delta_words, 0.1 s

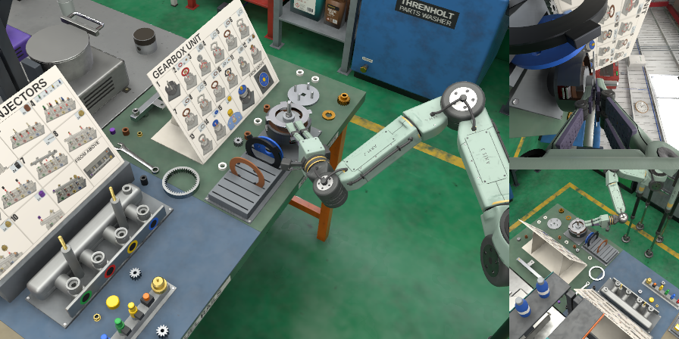R 98 1040 1019, -29 11 95, -2 -99 10, 3. Base. Camera 1143, -1 77 64, 100 1 0

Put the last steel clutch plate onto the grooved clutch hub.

R down 10 tipaway 0 close 2 B500500500
